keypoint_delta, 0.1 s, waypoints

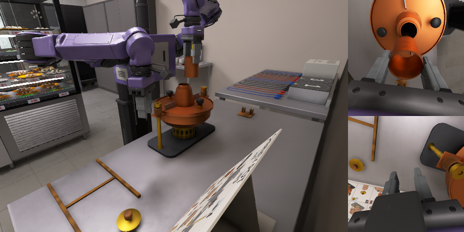R -101 234 552, 0 100 0, 25 0 97, 32. L 71 95 771, 0 100 1, -44 0 90, 59. Base. Camera 455, -1 41 91, 100 2 0

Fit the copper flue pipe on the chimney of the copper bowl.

R501500500 L470491486503500489494499508 B500500501
